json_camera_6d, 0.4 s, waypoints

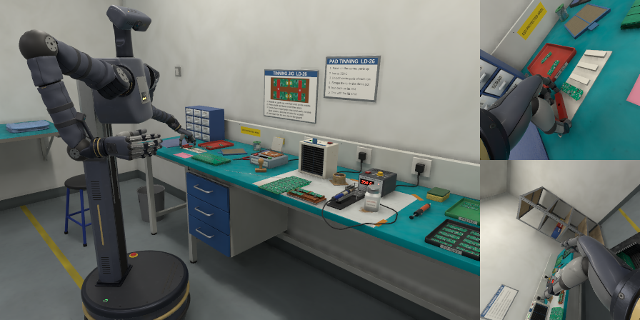R -283 -80 1081, 81 -30 50, 57 24 -78, 96, tips 15 -12 123, 21 106 124, 4 106 125, -13 107 122, -28 104 102. L -360 -95 2384, 5 96 29, -96 12 -23, 45, tips 14 -6 121, 15 -88 122, 7 -43 74, -10 -40 66, -21 -39 60. Base. Camera 579, -1 -96 -28
{"right": {"position": [-0.283, -0.080, 1.081], "rotation": [-0.117, -0.921, -0.371, 0.570, 0.244, -0.785], "gripper": 0.096, "thumb": [0.015, -0.012, 0.123], "index": [0.021, 0.106, 0.124], "middle": [0.004, 0.106, 0.125], "ring": [-0.013, 0.107, 0.122], "little": [-0.028, 0.104, 0.102]}, "left": {"position": [-0.360, -0.095, 2.384], "rotation": [0.260, 0.269, -0.927, -0.964, 0.124, -0.234], "gripper": 0.045, "thumb": [0.014, -0.006, 0.121], "index": [0.015, -0.088, 0.122], "middle": [0.007, -0.043, 0.074], "ring": [-0.010, -0.040, 0.066], "little": [-0.021, -0.039, 0.060]}, "base": [0.000, 0.000, 0.000]}

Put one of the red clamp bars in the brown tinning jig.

{"right": {"position": [-0.283, -0.081, 1.081], "rotation": [-0.117, -0.922, -0.370, 0.570, 0.243, -0.785], "gripper": 0.096, "thumb": [0.015, -0.012, 0.123], "index": [0.021, 0.106, 0.124], "middle": [0.004, 0.106, 0.125], "ring": [-0.013, 0.107, 0.122], "little": [-0.028, 0.104, 0.102]}, "left": {"position": [-0.360, -0.094, 2.385], "rotation": [0.260, 0.269, -0.927, -0.964, 0.126, -0.233], "gripper": 0.037, "thumb": [0.015, -0.011, 0.113], "index": [0.015, -0.081, 0.113], "middle": [0.007, -0.043, 0.074], "ring": [-0.010, -0.040, 0.066], "little": [-0.021, -0.039, 0.060]}, "base": [0.000, 0.000, -0.001]}
